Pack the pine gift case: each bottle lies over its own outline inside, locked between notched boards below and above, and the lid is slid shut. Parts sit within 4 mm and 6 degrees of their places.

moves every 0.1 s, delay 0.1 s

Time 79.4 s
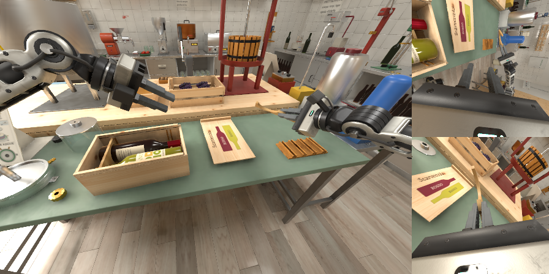C539 R565561361460534585541424549007e625540253 L475541335578556527560421489032e383535273

R446482485522478495500
R447483484522477497500 L500500500
R448485484522477499500
R449486484522477501500
R449490482521477503500
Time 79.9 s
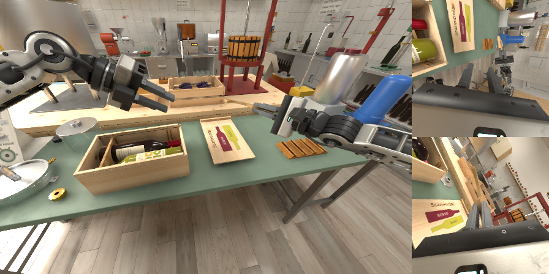C539 R536551353429505570518405525007e622542260 L475541335578556527560421489032e383535273

R451491481521476505500
R452494481520476507500
R454496481519476509500
R456498481518477511500e465513537
R458500482517477512500e458510539
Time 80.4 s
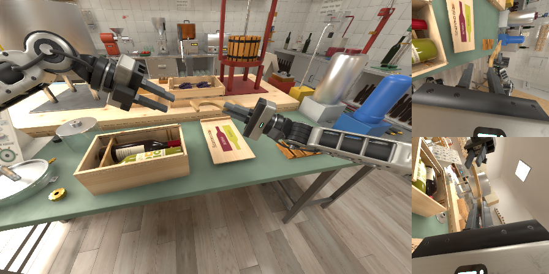C539 R508546342407473525526404494007e607547281 L475541335578556527560421489032e383535273

R462501483515478513500e454508537
R467502485513480513500e453511530
R474502487509484512500e457510523
R480503490507487510500e461507518
R483504491506489509500e462508515
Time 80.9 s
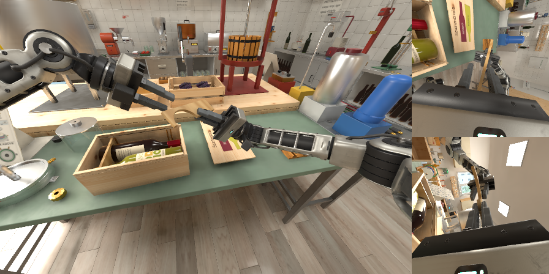C539 R490548334414451483551415486007e584552296 L475540335578556527560421489032e383535273

R484504492505489509500e462506512
R490503495503493506500
hold
hold
R500499500
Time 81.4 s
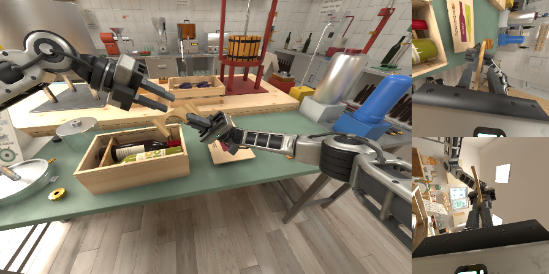C539 R485549331423445470561422488007e574553299 L475541335578556527560421489032e383535273

hold
hold
L511507503501501501500
L521514507501501502500
L522516507
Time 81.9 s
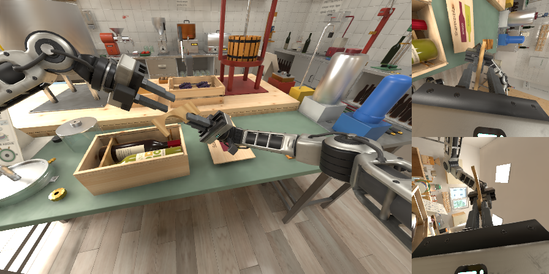C539 R485549331422445470561421488007e574553299 L478543336578557527561422487032e386535277

L516512506
L508507503
L503502501
hold
hold
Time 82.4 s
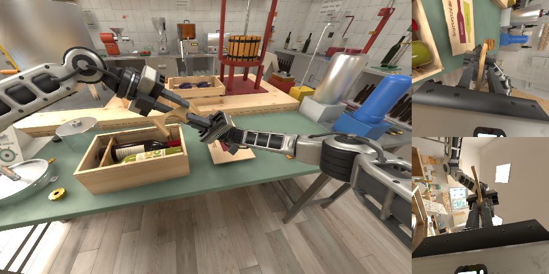C539 R485549331422445470561421488007e574553299 L484547338578557527562422487032e388537279

L500500500500500500468
hold
hold
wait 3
R500500500500500500521
hold
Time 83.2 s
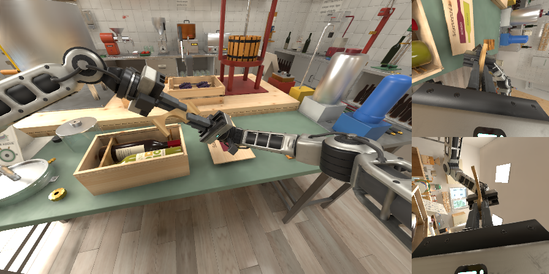C539 R485549331422445470561422488007e574553299 L484547338578557527562422487008e388537279

hold
hold
R508506503 L495497499501499501500
R523517509 L487492497502498503500
R535519503 L479494501506494508500
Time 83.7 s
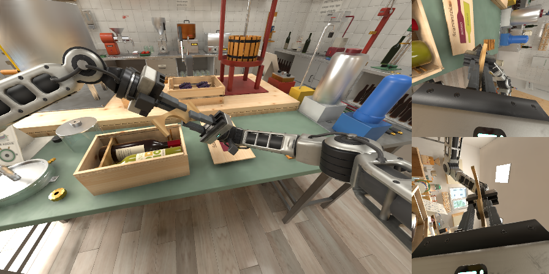C539 R486550332422445470561422488028e574554299 L483547338577558527562423487008e387536279

R539510486500499500500 L472504510510488516500
R540502472 L470515518512483522500
R541500467 L473522524511481525500
R537500470 L478527527510482526500
R531500476500500500500 L481530528509482526500
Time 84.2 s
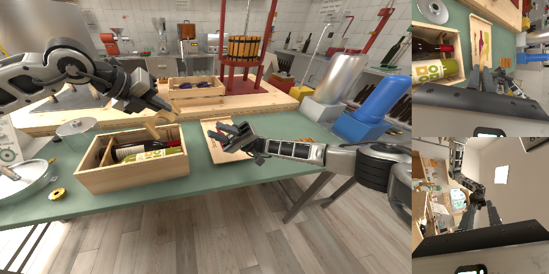C539 R508555322422445470561421488028e595553289 L468552346543572555587451495008e387530278

R521500484 L484531525507482526500e525495526
R509500492 L488531520506482526500e533494530
R502500498 L493528515504484524500e534499529
L497523509502487519500e531503524
L499516504501491512500e523502516
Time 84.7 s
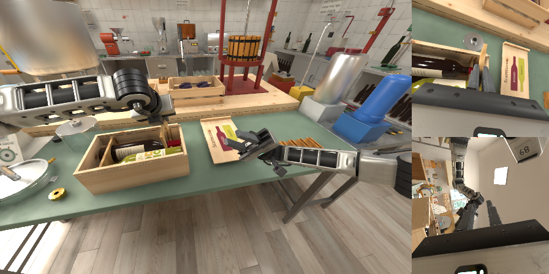C539 R515555317422445470561421488028e601552285 L462566356495573568598490519008e399529290

L500508501
hold
hold
hold
hold
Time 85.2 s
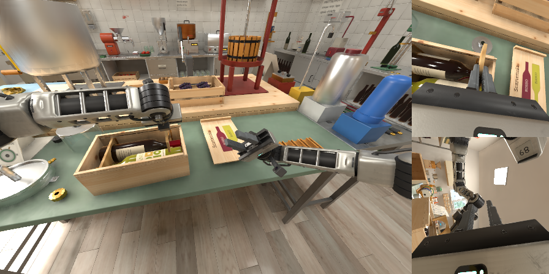C539 R515555317422445470561421488028e601552285 L462570357481571568596500526008e404530294

hold
L500506499
L500511499
L500511497
L501506496
L501506497498500500500
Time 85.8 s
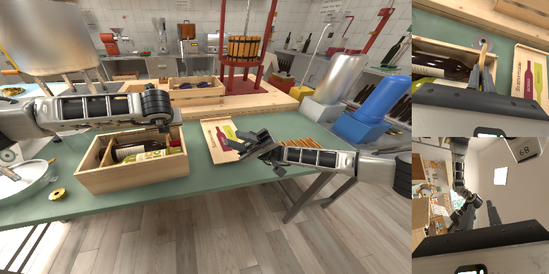C539 R515555317422445470561421488028e601552285 L462574356482571568596500526008e404532294

L501509498496500499500
L501512499495501499500
L501514499495501499500
L500514500496500499500
L501512500497500499500
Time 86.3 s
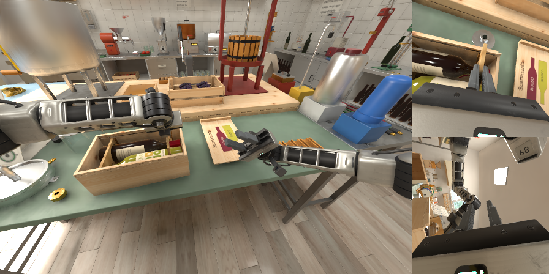C539 R515555317422445470561421488028e601552285 L461579357483575564596500526008e405534294

L500508500
hold
R500500500
hold
L500501500
L500506500
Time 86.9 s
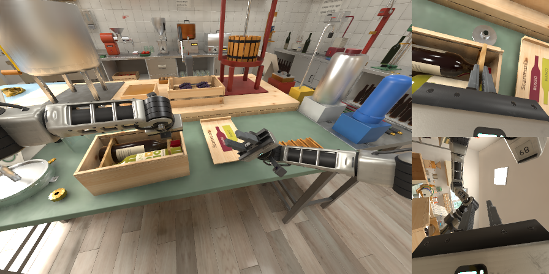C539 R515555317422445470561421488028e601552285 L461582357483576562596500526008e405535294

L499512500499500500500
L499517499
L499519499
L499516499
L499510499
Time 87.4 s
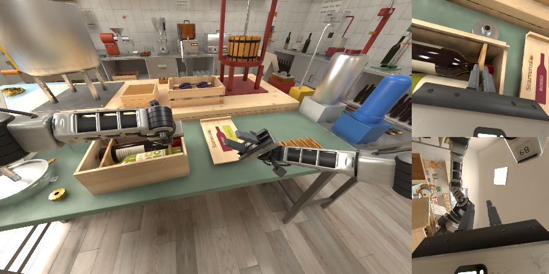C539 R515555317422445470561421488028e600552285 L461589357483577562596500526008e405538294

L499505499
hold
L499502499
hold
L500500500500500500500
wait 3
L500499500500500500516
